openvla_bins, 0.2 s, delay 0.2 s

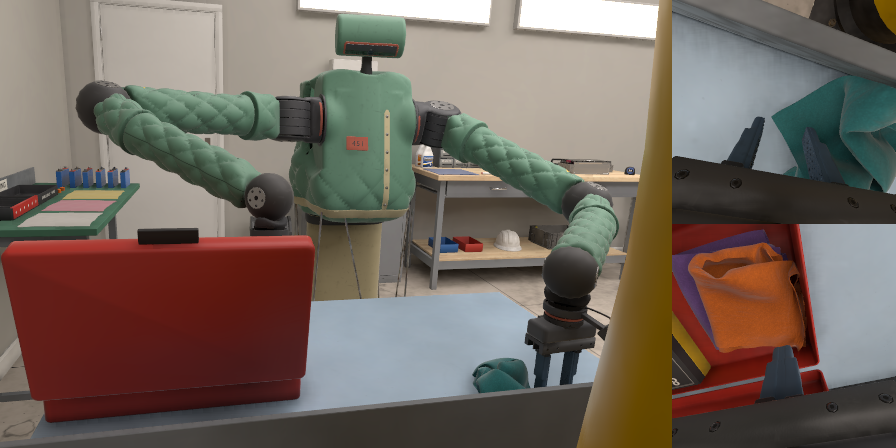R -122 159 925, -1 100 8, 98 -1 21, 0. L 388 284 896, -4 97 23, -95 3 -31, 46. Base. Camera 504, 4 -97 -22

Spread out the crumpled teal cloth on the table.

128 128 128 128 128 128 1 128 137 130 128 128 128 106 128 128 128
